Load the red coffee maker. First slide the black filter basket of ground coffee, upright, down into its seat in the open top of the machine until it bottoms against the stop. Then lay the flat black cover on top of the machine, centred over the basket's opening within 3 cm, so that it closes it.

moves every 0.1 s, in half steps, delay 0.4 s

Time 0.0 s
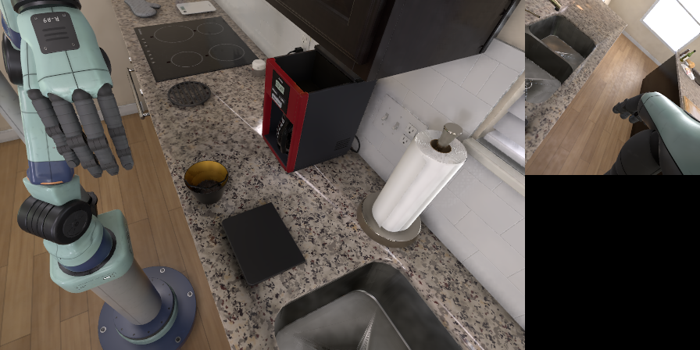C550 R457566322500600500543500410096t515488623i521606624m504606625r487607622l472604602e391582390

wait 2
Ri501500500r500489501l500498501
Ri502500500m501500500r500458494l502476507
Ri502500500m502500500r502437467l506446496
Rm502500500r503450448l507440468
Rl505462455
Rl501489465
Rl500500486
Rr500501495l500501494
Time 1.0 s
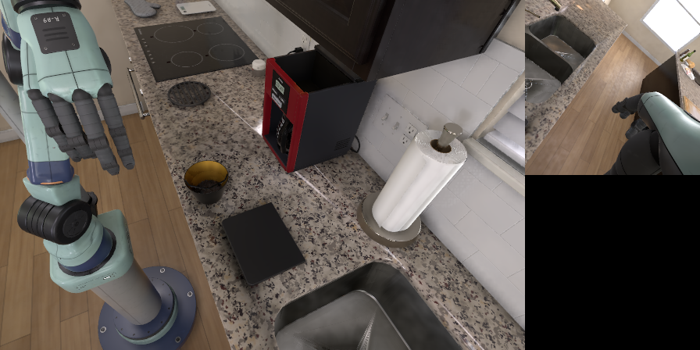C550 R457566322500600500543500410096t515488623i523605624m505606625r488561613l474576609e391582390

R502502499
R502512496504502502500
R508528491508504504500e488492486
R512550487514506507500e478486474
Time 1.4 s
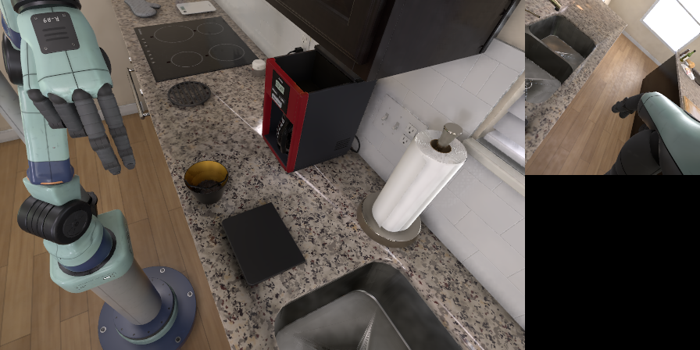C550 R457566322500600500543500410096t515488623i523606624m506606625r490539571l478538563e391582390

R520572486519506510500e468480462
R525596489521506516500e464476452
R530616495521506522500e461474439
R535634510518506527500e461472426
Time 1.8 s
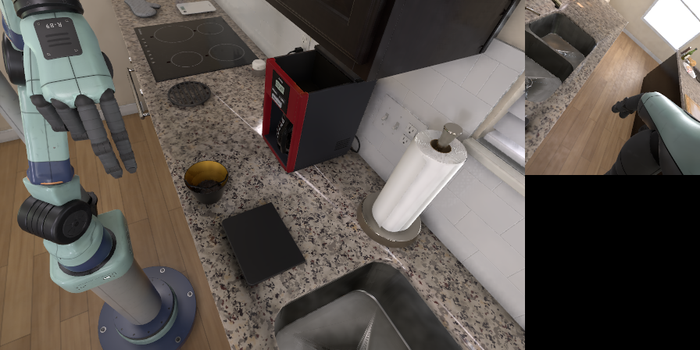C550 R458569321499600503542503409096t515488623i523606624m506606625r490540566l478539560e389581388

R535648528513502531500e462474415
R533658548504496533500e465476404
R527660569495490531500e470480394
R518656589486482527500e479484386
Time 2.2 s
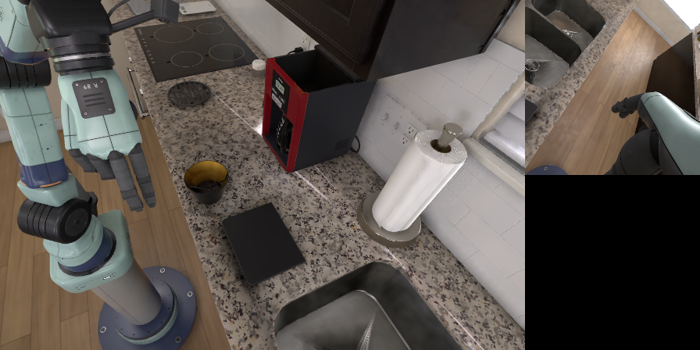C550 R462584320491599514538517409096t515488623i523606624m506606625r490540566l478539560e384577381

R508644606479472518500e491490382
R500630618472462508500e504496378
R493612624471454496500e517504378
R487592629473448484500e528510382
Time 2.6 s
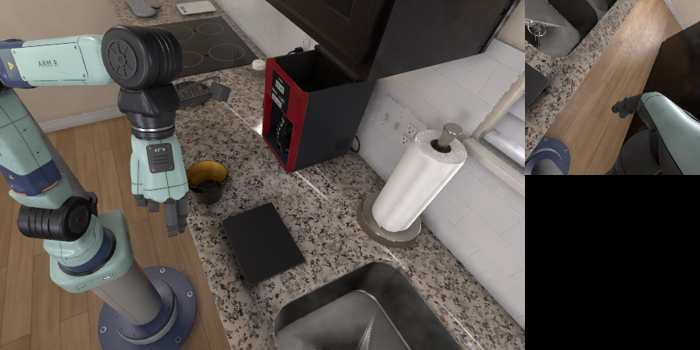C550 R467615329469594517534528410096t515488623i523606624m506606625r490540566l478539560e377572359

R479572633478444471500e539516385
R472554634486442462500e547522395
R467536628495442457500e553526405
R462520622502444456500e555528419
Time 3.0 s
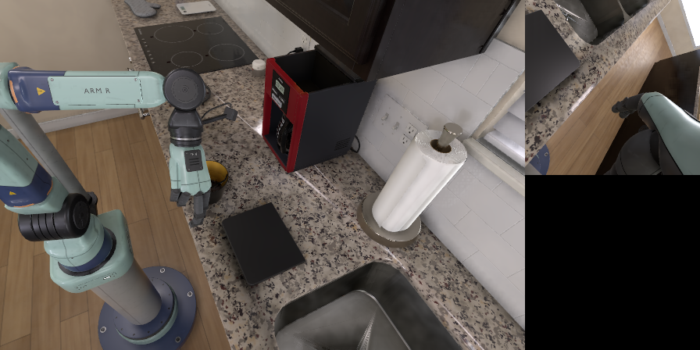C550 R466637349464593493554515417096t515488623i523606624m506606625r490540566l478539560e379572338

R460508610509450458500e554528431
R458500596514456461500e550528444
R461496578517462467500e543526455
R467494560515470474500e534520466
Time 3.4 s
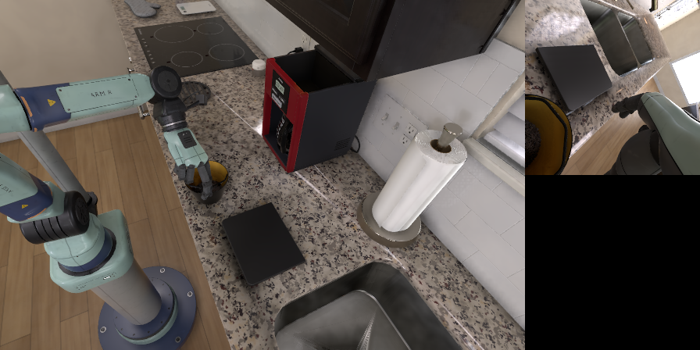C550 R463647371491597476580493441096t515488623i523606624m506606625r490540566l478539560e388576322

R475494542511478482500e525514476
R485496523e514508488
hold
hold
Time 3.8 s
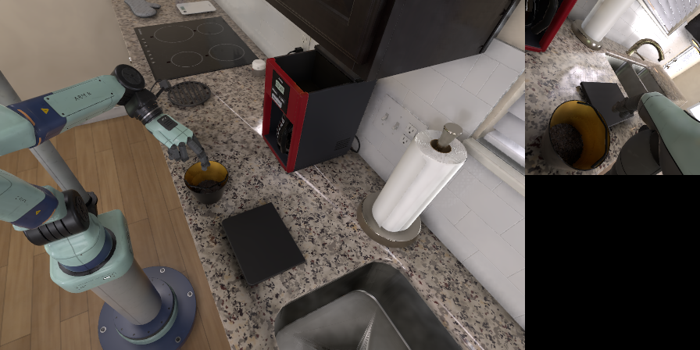C550 R456647388520597485590476463096t515488623i523606624m506606625r490540566l478539560e396581313

R500500500
hold
hold
R500504500t500505501i500492501m500495500
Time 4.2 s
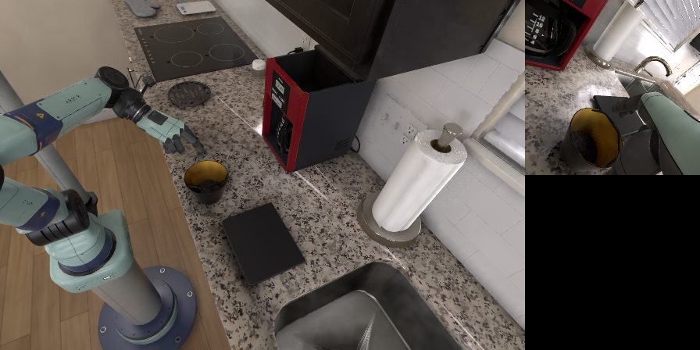C550 R454646393526596491591472469096t515488623i523606624m506606625r490540566l478539560e398582312

R502508499
R502514496t500506501i501493500m500495500
R502518493t500506500i501495500m500495500
R501524492t500506500i500495500m500495500
R502528490t500505500i500494500m500495500
R502528490t500506500i500494500m500495500
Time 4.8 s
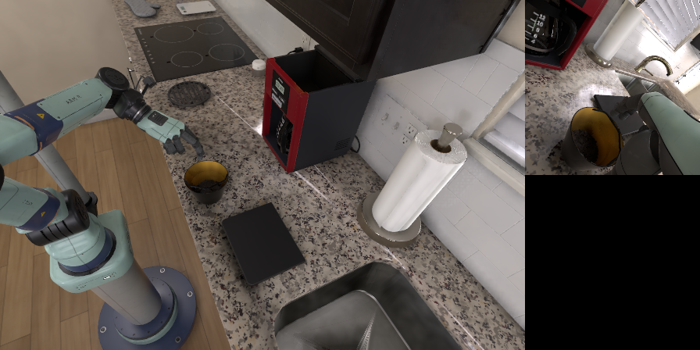C550 R454647392526596491591473469091t515493624i523597625m506601625r490540566l478539560e398582312

R502528490t500506500i500494500m500495500
R501528492t500506500i500494500m500495500
R500528494t500506500i500494500m500495500
R500526497t500505500i500495500m500495500
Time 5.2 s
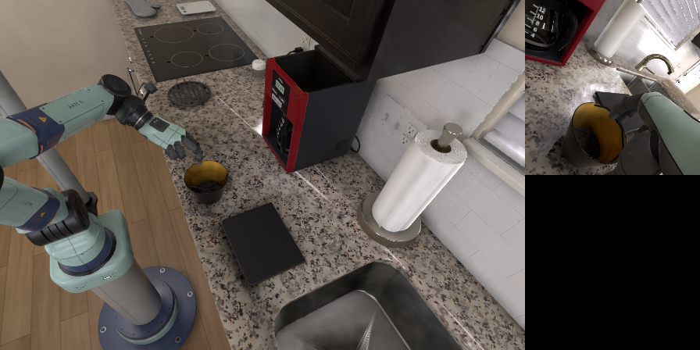C550 R455651391526596491591473468079t515499624i524591625m506596625r490540566l478539560e398582312

R500524497t500505500i500495500m500495500
R502524499t500505500i500495500m500495500
R500524500t500505500i500495500m500495500
R500522500t500504500i500495500m500495500
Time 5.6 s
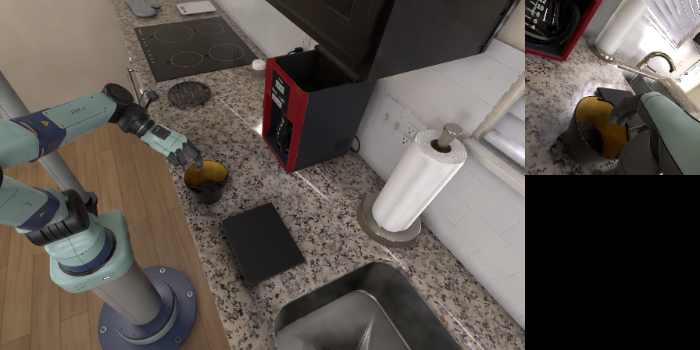C550 R455656390526596491591473469064t515507624i524583625m506589625r490540566l478539560e397581312

R500522500t500504500i500495500m500495500
R500520500t500504500i500495500m500495500
R498518501t500504500i500495500m500495500
R500514500t500504500i500495500m500495500
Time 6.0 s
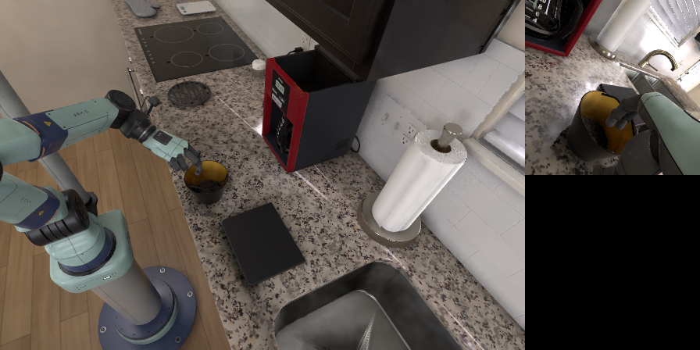C550 R455661389526596491591473468052t515513624i524577625m506583625r490540566l478539560e396580314

R500510500t500504500i500495500m500495500
Rt500504500i500495500m500495500
R500502500502498499500t500504500i500495500m500495500
R500500500t500504500i500495500m500495500
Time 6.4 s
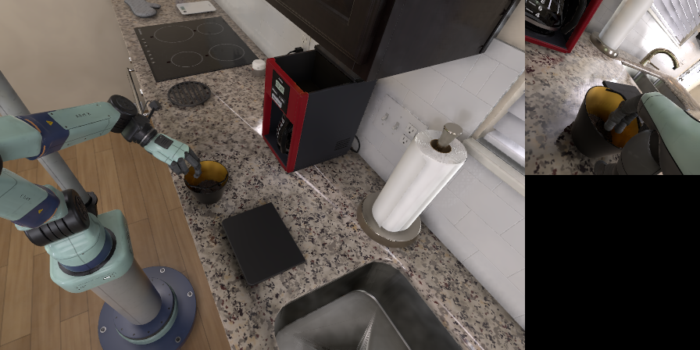C550 R455664390526596491591473468040t515518624i524570625m506576625r490540566l478539560e396579317

Rt500504500i500495500m501495500
Rt500504500i500495500m501495500
Rt500504500i500495500m500495500
Rt500504500i500495500m500495500
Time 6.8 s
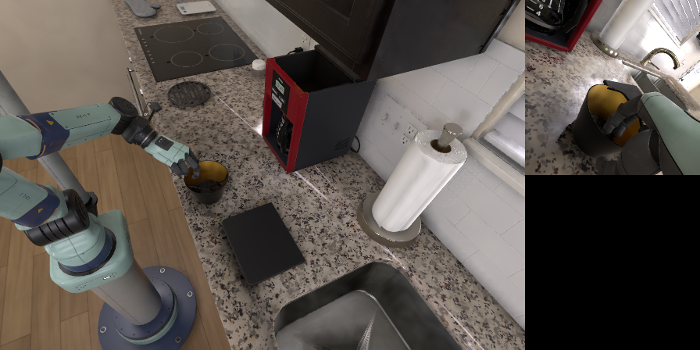C550 R455665389526596491591472469029t515523624i524564625m506570625r490540566l478539560e396579317

Rt500505500i500495500m500495500
Rt500505500i500495500m500495500
Rt500505500i500499500m500495500
Rt500505500m500495500
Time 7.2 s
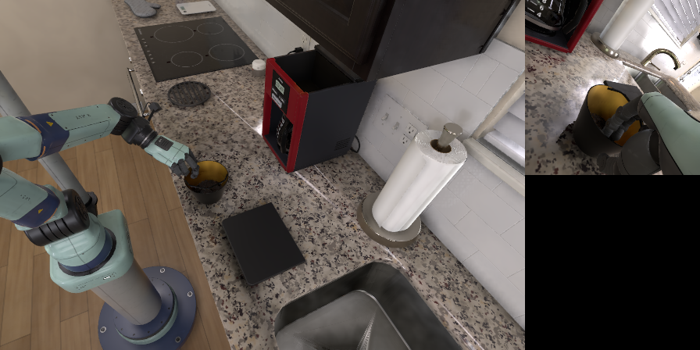C550 R455665390526596491591472469019t515527624i524558625m506564625r490540566l478539560e396579317

Rt499505500m500495500
Rt499505500m500494500
Rt500505500m500495500
Rt500505500m500499500
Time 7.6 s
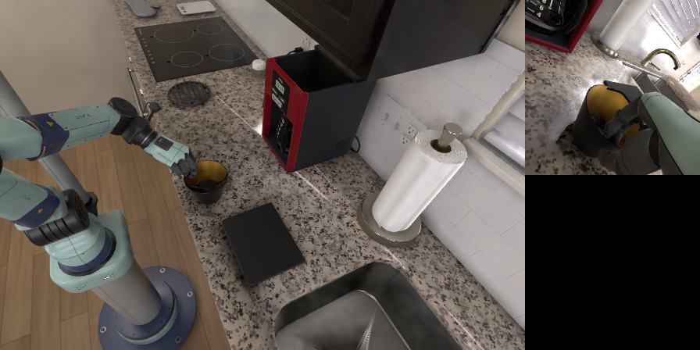C550 R455665390526596491591472469009t516533624i524555626m506558626r490540566l478539560e396579317

Rt500503499i499498499m500497498
Rt501508497i499495498m499495497r500500498l500501498
Rt501513495i498493498m499491496r500500497l501500497
Rt502515494i499493498m499491496r500500497l501501497
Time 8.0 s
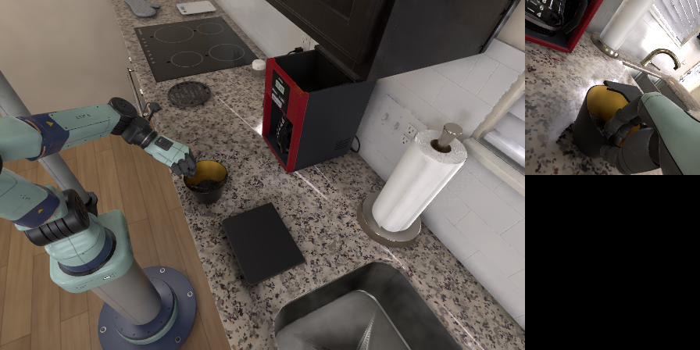C550 R455665390526596491591472469002t515537625i524555626m507553626r490540566l478539560e396579317

Rt501512496i499495499m499493497r500500497l501501497
R500496500497500497500t501511496i499496498m499494497r500500497
R498492501496500493500r500500497l500500498
R497488500496502485500r500500497l500500498
R496482501493502480500
R496474501491500474500r500501497l500501498
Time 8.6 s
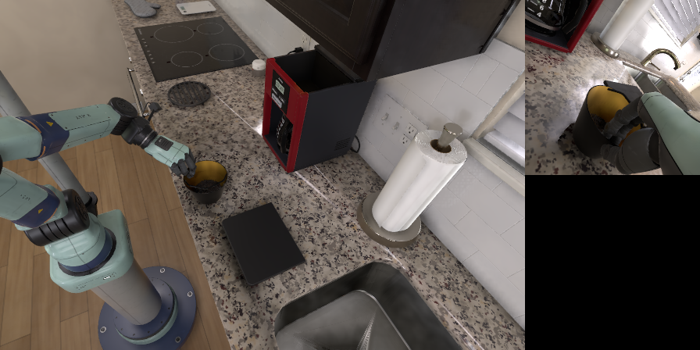C550 R455665390527596491591472469000t515539624i523553625m506552626r490540562l479540556e396579317

R497464505490498469500
R503452510490498469500t501512496i499494498m499493496l500501498e504496515
R509440516489496472500t501513495i499492497m499492495r499501499e517502504
R518426521493492480500t501515494i499491496m499490494r499501499l500501499e522508486
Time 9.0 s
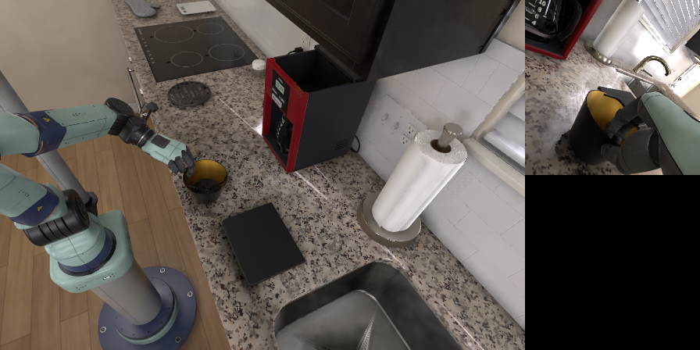C550 R455662390535593488588463469000t515539624i523554625m506552626r490540559l479540554e394578320

R523412527496488485500i498491497
R531402534498486491500r500501499
R534396537498484494500i498492497
R538394539499484496500
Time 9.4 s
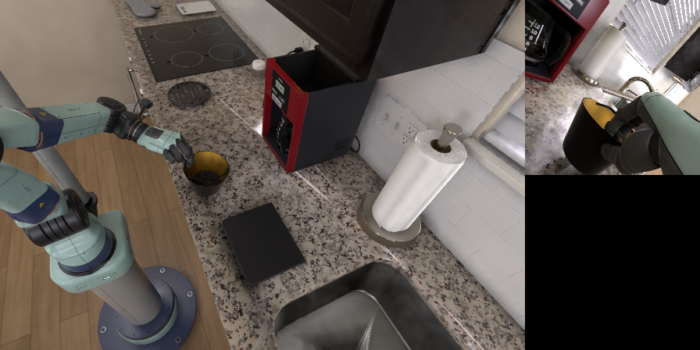C550 R456652392552584483580445475000t515540624i524554625m506552626r490542557l478542551e395577322

R538392539499484496500
R538392539500484497500
R538392539500484497500
R538392539500484497500
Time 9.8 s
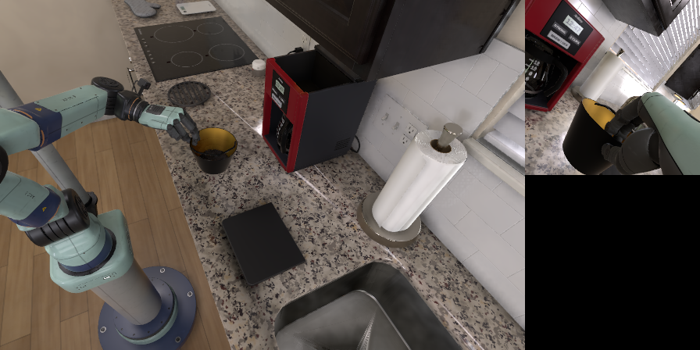C550 R462634398557581487580442483000t514540624i523554625m505553626r490542556l478542551e398580316

R538392539502484496500
R538394539500484494500
R541398539500484494500
R544406539499484496500
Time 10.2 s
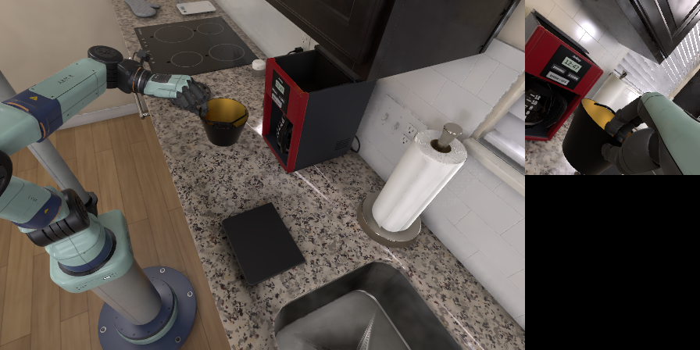C550 R469614405558581493580441491000t514540624i523554625m505553626r490542556l478542551e400581315

R548416535500486497500
R551430533500488497500
R553442531500490497500
R549456527500492497500e487486537
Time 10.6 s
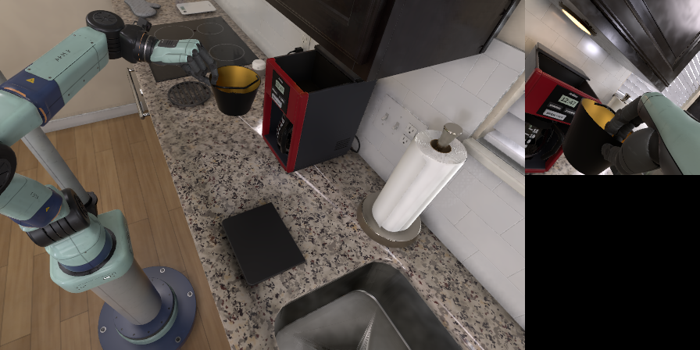C550 R477596413560580498580440498000t514540624i523554625m505553626r490542556l478542551e400580318

R542466522500494497500e484488534
R531478515502496499500e488490526
R522486510
R512492505502498499500
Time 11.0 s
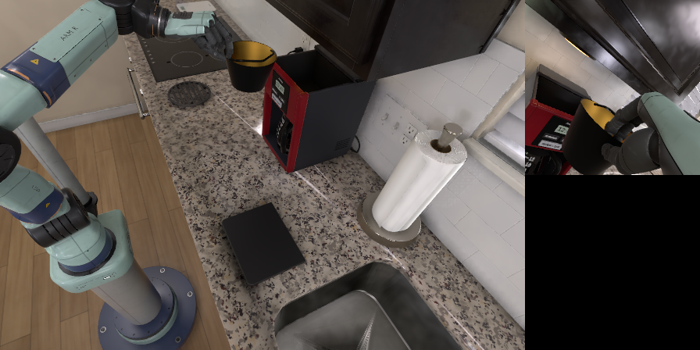C550 R486585418561580502579439504000t514540624i523554625m505553626r490542556l478542551e399577325

hold
hold
hold
hold
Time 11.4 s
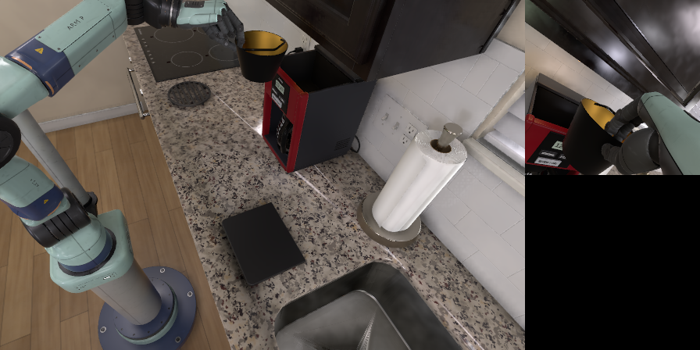C550 R490582421561579504579439505000t514540624i523554625m505553626r490542556l478542551e398576329

hold
hold
hold
hold
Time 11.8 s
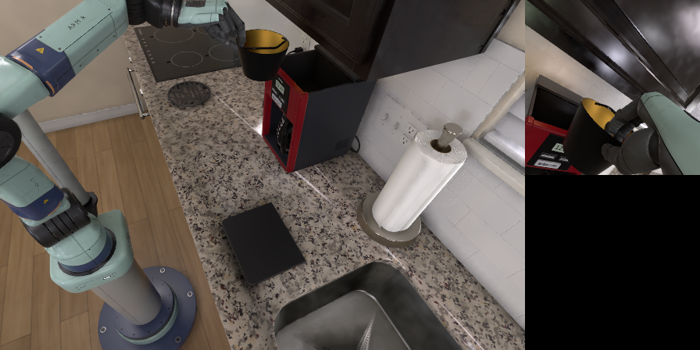C550 R491582421561579504579439505000t514540624i523554625m505553626r490542556l478542551e398576329

Rt502514495
hold
hold
hold
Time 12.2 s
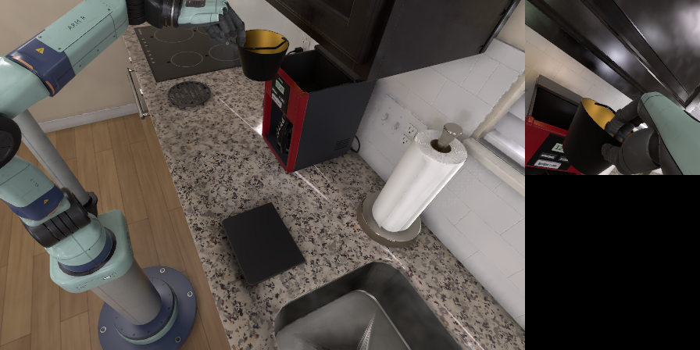C550 R491582421561579504579439505000t514540624i523554625m505553626r490542556l478542551e398576329

hold
hold
hold
hold
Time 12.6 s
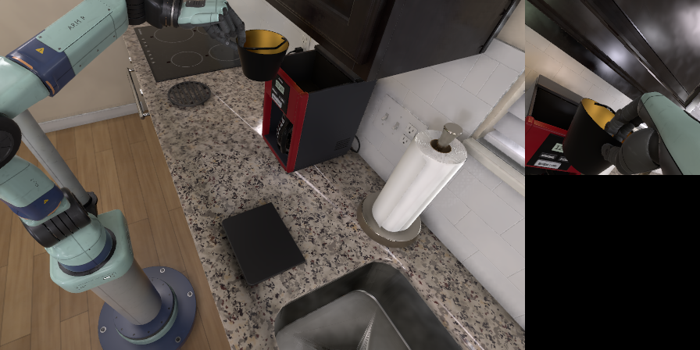C550 R491582421561579504579439505000t514540624i523554625m505553626r490542556l478542551e398576329

hold
hold
hold
hold
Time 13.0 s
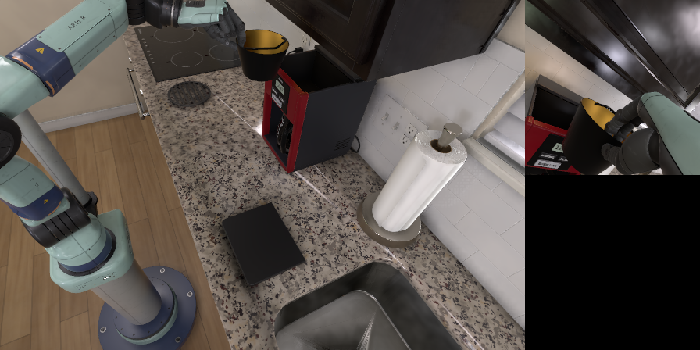C550 R491582421561579504579439505000t514540624i523554625m505553626r490542556l478542551e398576329

R511500504500498497500
R522502507500496494500
R539504514502494490500
R550504518502492487500
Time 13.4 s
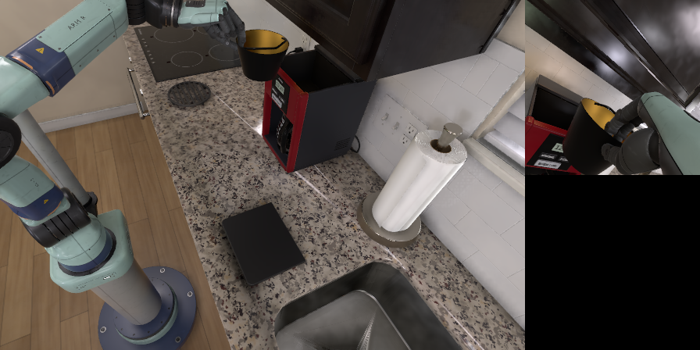C550 R491582421561579504579439505000t514540624i523554625m505553626r490542556l478542551e398576329

R558504522504490486500
R559504523505488485500e524504513
R558504522505488485500e533508508
R557506520504488486500t501513495i498491496m500490494
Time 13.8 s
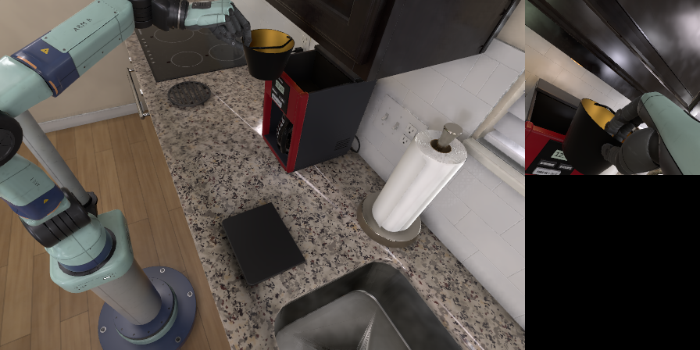C550 R495582422564577506577436507000t514539624i523554625m505553626r490542556l478542551e398576330

R551508517502490487500
R546510514504490489500
R542510512504490492500
R537512510505490493500
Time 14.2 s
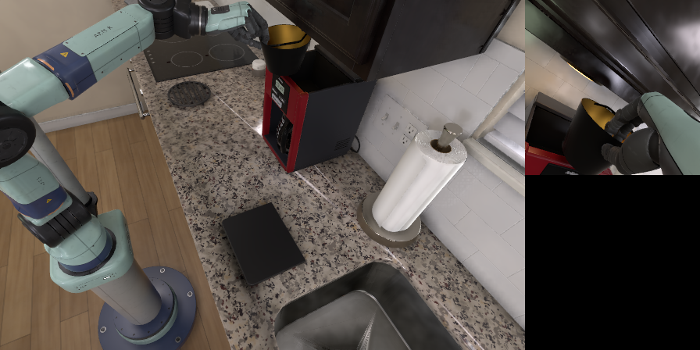C550 R506583427569571512570430510000t514539624i523554625m505553626r490542556l478542551e402576332

R533518511
R526522512
R522526513502502499500
R519528513500506500500
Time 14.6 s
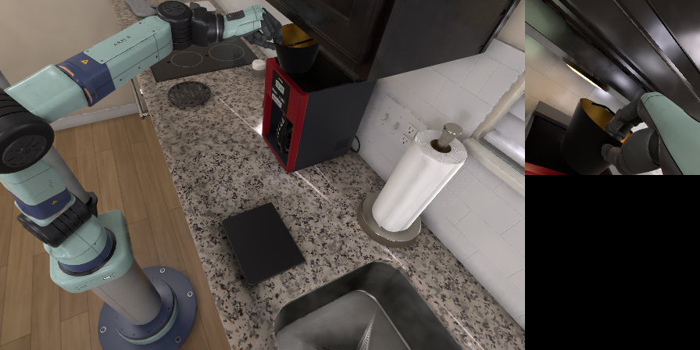C550 R514584430572567518566426513000t514539624i523553625m507552625r490542556l478542551e408578333

R517530514498512504500
R514528520498518507500
R514526522496522511500
R512528524496524511500
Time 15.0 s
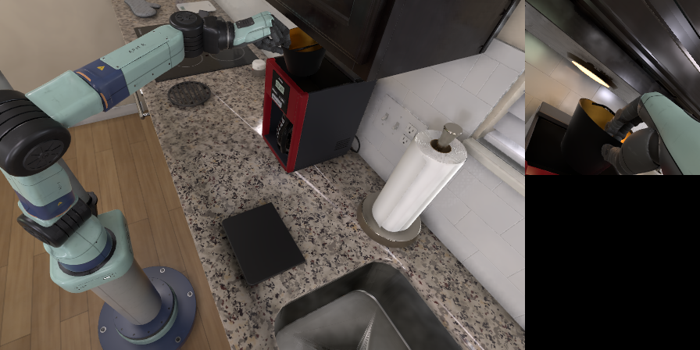C550 R519589432573566519565425512000t514539624i523553625m507552625r490542556l478542551e414580334

R512524521498526513500
R512522521498526513500
R514516520499528514500
R514516520499530514500
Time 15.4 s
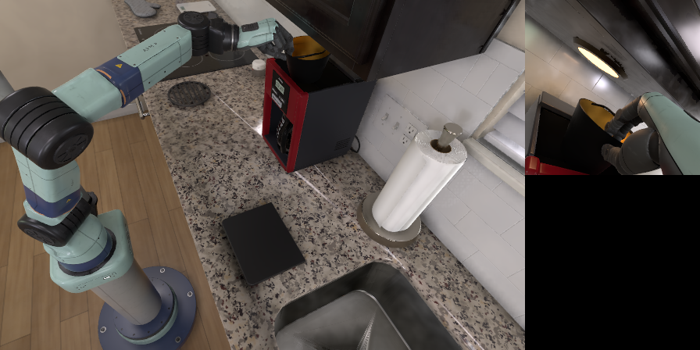C550 R522594435571570510570429506000t514539624i523553625m507552625r490542556l478542551e422583341

R513514518500530513500
R513516518500530513500e541536573
R514516517500530513500
R514518517502530514500
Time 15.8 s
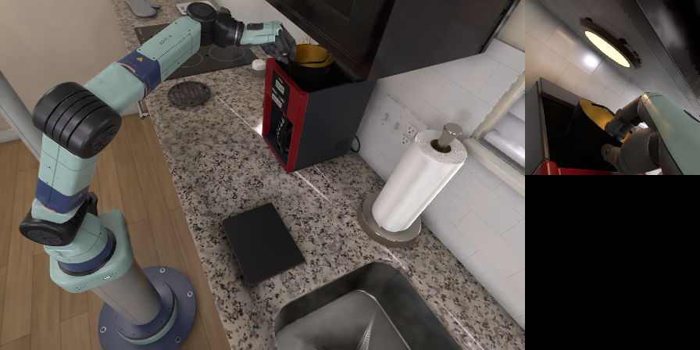C550 R524598438565576498576435494000t514539624i523553625m507552625r490542556l478542551e429587352

R514520514503530513500
R513522512504528515500
R513526510504528515500
R513524510506526513500
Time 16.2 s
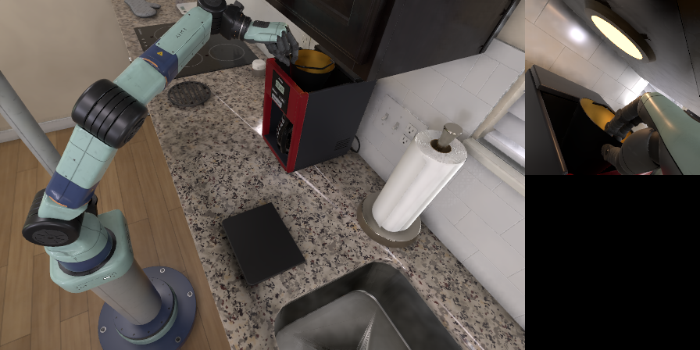C550 R526601441558581488579441481000t514539624i523553625m507552625r490542556l478542551e434592361

R511522509506520513500
R506518508506512513500
R501516504505504512500
R501516504505500512500
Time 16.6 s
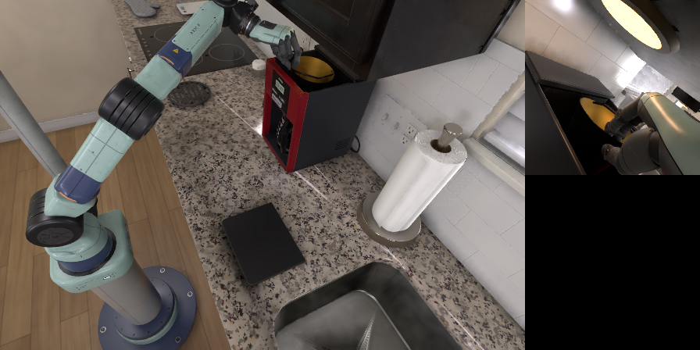C550 R528606443546587481579450464000t514539624i523553625m507552625r490542556l478542551e439600378

R498514504505498512500
R500514506505496512500t502514495i499493497
R498512504503496510500
R500510503504498507500
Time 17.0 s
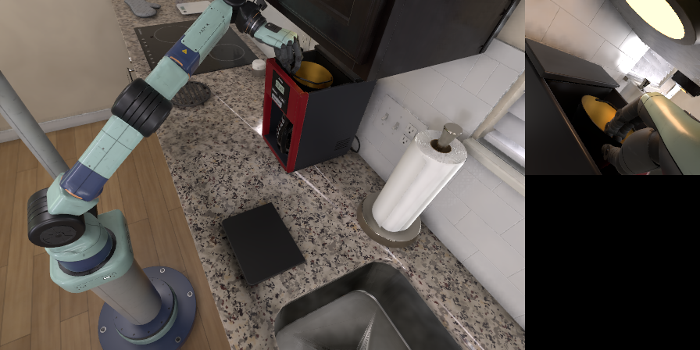C550 R529609444538591482581458458000t514539624i523553625m506552625r490542556l478542551e440604383

hold
R500502500503500503500
Rt501510497i499496499m499493497r500501499
hold
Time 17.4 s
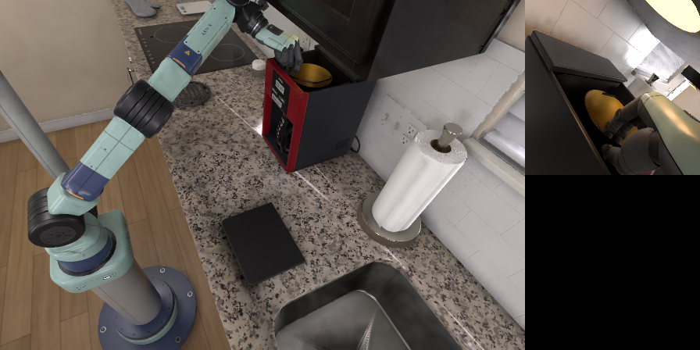C550 R528611445532593484584464459000t514539624i524553624m506552625r490542556l478542551e441605384

hold
hold
hold
hold
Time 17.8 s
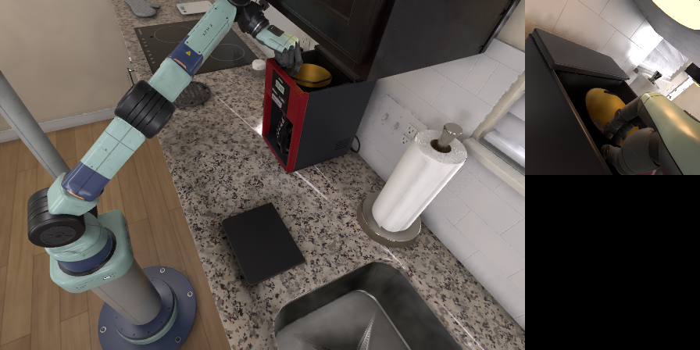C550 R528612445531594486584466458000t514538624i524553625m506551625r490543556l478542551e441605384

hold
Rt501507498i499498499m500496498
R502498499499500498500t500501500i500499500m500499500
R503494500497498497500t500498500i500502500m500502500
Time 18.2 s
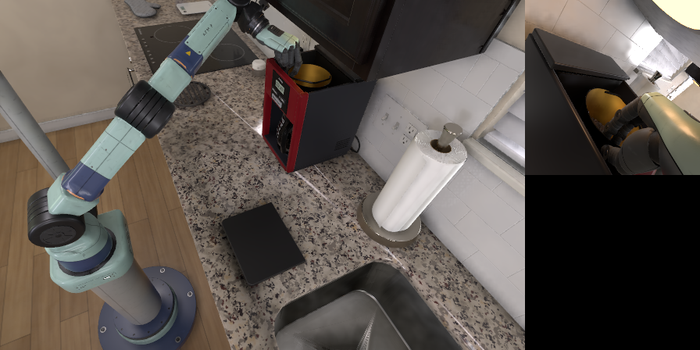C550 R528612445531594486584466458000t514538624i524553625m506551625r490543556l478542551e441605384

R503488503496494493500t500496500i500504500m500504500
R501480507494490487500t500493500i501509500m500511500r500499501l500499501
R500472506490488479500t501488499i500512500m500513500r500499502l500500503
R497466505489484475500t501493500r500498506l500499504
R494460502489478472500t501498500r500499504l501497504e490466448
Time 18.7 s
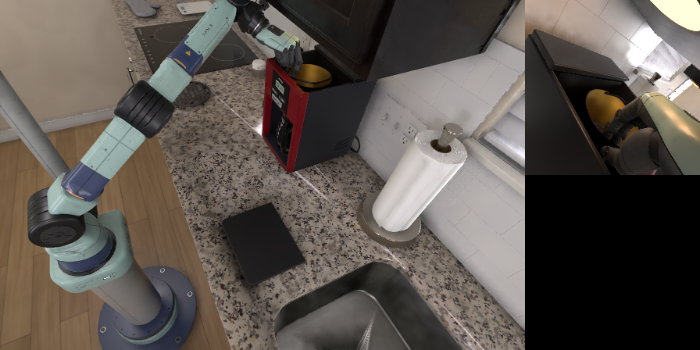C550 R529611445532594485584465459002t514536625i524554625m506552625r490543556l478542551e441605384

R489458496491474474500r500497504l501498505
R482458489492474475500t500501500r500498503
R472460476494480481500r500499503
R465468464496486485500l500500502
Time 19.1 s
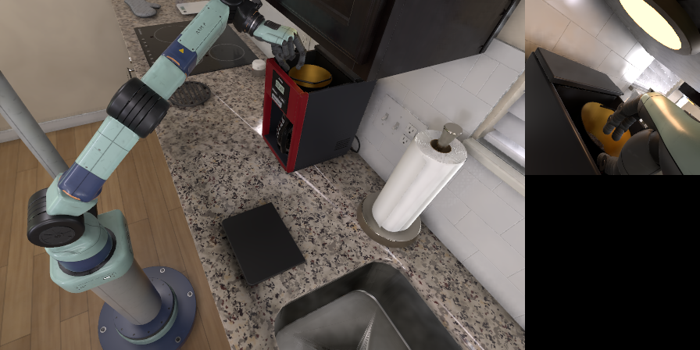C550 R529606446545588483582452468024t515526624i524566625m506565625r490541560l478541554e439602380

R456478448498496491500r500500502
R450486438499502496500r500501502
R451498426501510502500e453462438
R459510417504514505500e454468439
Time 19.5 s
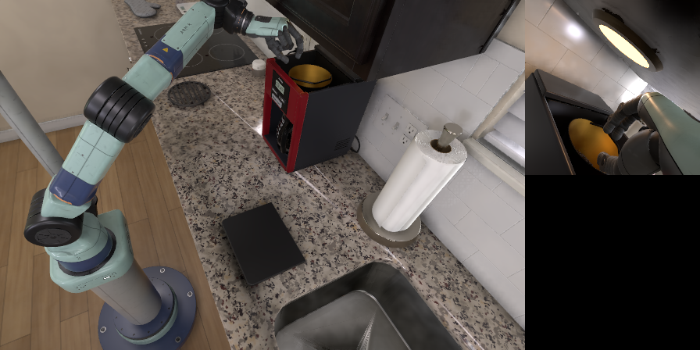C550 R525598442560579487577439483024t515527624i524566625m506566625r490539564l478539559e434592365

R473528410505516509500e459474443
R487542401508518512500e462478446
R501556397510520515500e469486448
R509564393513522518500e476490450
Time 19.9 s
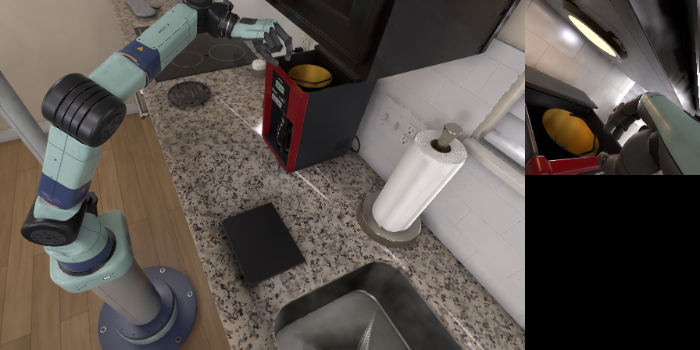C550 R517597430560578485576438480024t515527624i524566625m506566625r490540566l478539560e425585353

R513570389513524518500e480494452
R513570389513524518500e482496455
R515572388513524518500e485498455
R515570391514522520500
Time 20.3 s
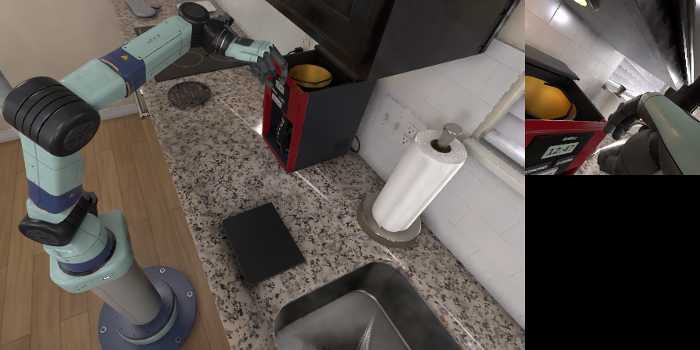C550 R515604414553583483577444470024t515527624i524566625m506566625r490540566l478539560e420582346

R515572388514522520500
R515572388513524518500
R516576392511524519500e505512459
R517580399512524521500e518518459
